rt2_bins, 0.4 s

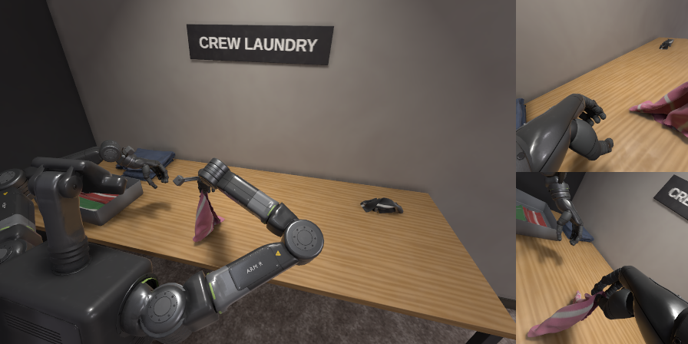R 495 -95 227, 22 16 -96, 79 55 27, 0, tips 19 50 120, 31 57 126, 4 50 123, -12 48 122, -28 50 110. L 557 155 180, -11 -43 -90, -96 29 -3, 37, tips 14 -21 124, 21 -73 126, 4 -74 125, -13 -74 122, -28 -75 109. Base. Camera -155 -466 733, 84 22 -50, 27 -96 2

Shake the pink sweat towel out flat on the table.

0 133 137 163 134 118 141 255 128 128 128 128 128 128 128 128 128 128 128 128 128 128 128 128 130 129 106 137 119 155 128 128 128 128 128 128 128 128 128 128 128 128 128 128 128 128 128 128
